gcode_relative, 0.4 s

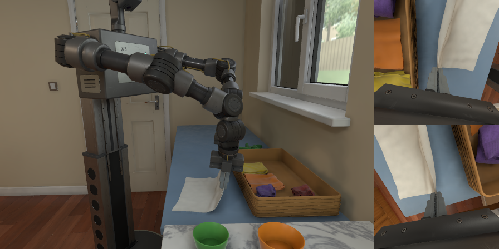R 598 -92 904, -13 6 -99, 93 35 -10, 2. L 513 132 904, -6 -13 -99, -93 -34 10, 2. Base. Camera 868 -801 1299, -49 84 -22, 87 50 -2

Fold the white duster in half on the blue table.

T1 G91 G1 X-7.5 Y-3.1 Z-0.8 A0.0 B0.0 C0.0 S0.0
T2 G91 G1 X-7.6 Y-2.6 Z-0.9 A0.0 B-0.3 C0.2 S0.0
